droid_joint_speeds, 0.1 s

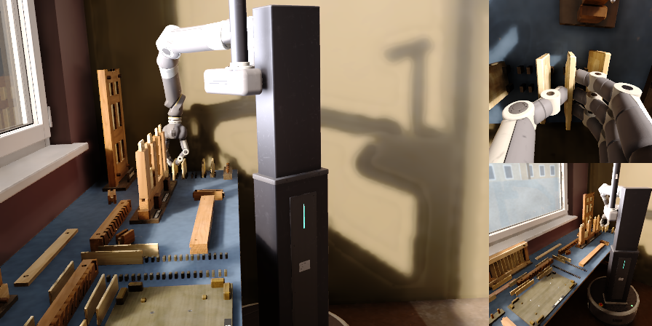R joints -26 86 -43 69 -95 -61 104, 701 46 82, 0 9 -100, 54 84 7, 4, tips 0 -15 176, 30 13 178, 0 12 178, -30 12 178. Torso joints 980. Base. Camera -1325 981 529, 82 -53 -21, -55 -83 -4

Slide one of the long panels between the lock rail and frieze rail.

[-0.03, -0.08, -0.01, 0.08, -0.01, -0.03, -0.01, 1.00, 0.000, 0.000, 0.000, 0.000, 0.000, 0.000, 0.000, 0.000, 0.000, 0.000, 0.000, 0.000, 0.001, 0.000, 0.000, 0.00]
